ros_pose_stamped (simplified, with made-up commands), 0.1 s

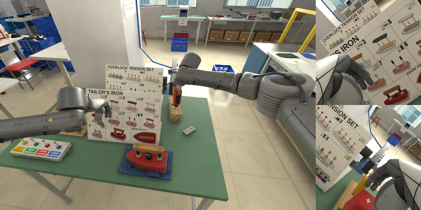R 841 -8 230, 0 2 -100, 98 18 0, 62, tips 12 12 134, 26 89 136, 7 90 135, -11 44 71. L 567 329 201, 0 0 -100, -100 0 0, 43, tips 14 -21 134, 25 -80 135, 6 -80 135, -11 -43 71. Base. Head 8 40. Camera 141 14 690, 75 10 -65, 14 -99 0
right_pose: {position: {x: 0.8410, y: -0.0077, z: 0.2302}, orientation: {x: -0.641, y: -0.768, z: -0.005, w: 0.006}}
right_gripper: {position: 0.0619}
right_thumb: {thumb_x: 0.0122, thumb_y: 0.0117, thumb_z: 0.1337}
right_index: {index_x: 0.0256, index_y: 0.0895, index_z: 0.1355}
right_middle: {middle_x: 0.0072, middle_y: 0.0901, middle_z: 0.1354}
right_ring: {ring_x: -0.0110, ring_y: 0.0437, ring_z: 0.0710}
left_pose: {position: {x: 0.5673, y: 0.3294, z: 0.2015}, orientation: {x: 0.707, y: -0.707, z: 0.000, w: 0.001}}
left_gripper: {position: 0.0425}
left_thumb: {thumb_x: 0.0138, thumb_y: -0.0214, thumb_z: 0.1339}
left_index: {index_x: 0.0254, index_y: -0.0802, index_z: 0.1351}
left_middle: {middle_x: 0.0064, middle_y: -0.0799, middle_z: 0.1353}
left_ring: {ring_x: -0.0110, ring_y: -0.0434, ring_z: 0.0714}
base: {forward: 0.0000, left: 0.0000, turn_left: 0.000}
head: {pan: 0.139, tilt: 0.700}

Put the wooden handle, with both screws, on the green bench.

right_pose: {position: {x: 0.8377, y: -0.0072, z: 0.2582}, orientation: {x: -0.641, y: -0.768, z: -0.004, w: 0.006}}
right_gripper: {position: 0.0592}
right_thumb: {thumb_x: 0.0122, thumb_y: 0.0137, thumb_z: 0.1337}
right_index: {index_x: 0.0256, index_y: 0.0875, index_z: 0.1356}
right_middle: {middle_x: 0.0072, middle_y: 0.0881, middle_z: 0.1354}
right_ring: {ring_x: -0.0110, ring_y: 0.0439, ring_z: 0.0708}
left_pose: {position: {x: 0.5672, y: 0.3294, z: 0.2016}, orientation: {x: 0.707, y: -0.707, z: -0.001, w: 0.001}}
left_gripper: {position: 0.0432}
left_thumb: {thumb_x: 0.0135, thumb_y: -0.0207, thumb_z: 0.1340}
left_index: {index_x: 0.0255, index_y: -0.0803, index_z: 0.1348}
left_middle: {middle_x: 0.0063, middle_y: -0.0801, middle_z: 0.1353}
left_ring: {ring_x: -0.0110, ring_y: -0.0427, ring_z: 0.0715}
base: {forward: -0.0001, left: -0.0002, turn_left: 0.000}
